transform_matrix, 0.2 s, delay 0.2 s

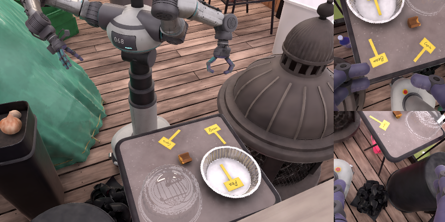R 315 -87 1004, 8 73 -67, 92 21 34, 83, tips 0 -50 96, 8 49 97, -8 49 97. L 153 403 982, 51 14 -85, 38 -92 8, 35, tips 0 25 84, 8 -22 85, -8 -22 85. Camera 909 515 1539, -65 -27 -71, -38 92 1
right matrix: -0.395 0.915 0.083 0.315 0.646 0.212 0.733 -0.087 0.654 0.343 -0.675 1.004; gripper: 0.083; thumb: 0.000 -0.050 0.096; index: 0.008 0.049 0.097; middle: -0.008 0.049 0.097
left matrix: 0.773 0.379 0.509 0.153 0.363 -0.922 0.136 0.403 0.521 0.080 -0.850 0.982; gripper: 0.035; thumb: 0.000 0.025 0.084; index: 0.008 -0.022 0.085; middle: -0.008 -0.022 0.085

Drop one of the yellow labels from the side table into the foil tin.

right matrix: -0.395 0.915 0.082 0.315 0.645 0.213 0.734 -0.088 0.654 0.343 -0.675 1.004
left matrix: 0.929 0.149 0.339 0.201 0.156 -0.988 0.006 0.359 0.336 0.047 -0.941 0.896; gripper: 0.030; thumb: 0.000 0.024 0.084; index: 0.008 -0.020 0.085; middle: -0.008 -0.020 0.085
